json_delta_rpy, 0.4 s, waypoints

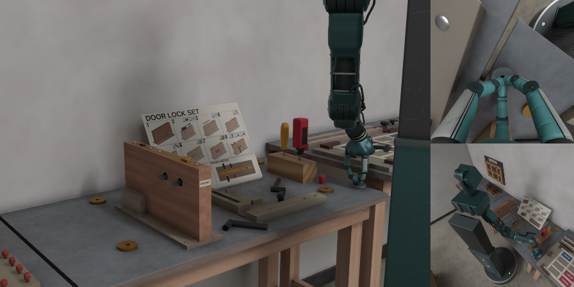R 101 -475 30, -1 -2 -100, 46 89 -2, 0, tips 0 -4 152, 9 5 153, -8 5 154. Base. Camera -189 1386 592, 40 -89 -23, -91 -41 0

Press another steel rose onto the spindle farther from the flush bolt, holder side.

{"arm": {"position": {"x": -0.2, "y": -0.8, "z": -0.6}, "rotation": {"roll": -0.1, "pitch": 0.0, "yaw": 0.0}, "thumb": {"thumb_x": 0.0, "thumb_y": 2.2, "thumb_z": -1.9}, "index": {"index_x": -5.5, "index_y": -3.3, "index_z": -3.2}, "middle": {"middle_x": 6.1, "middle_y": -3.0, "middle_z": -3.1}}}
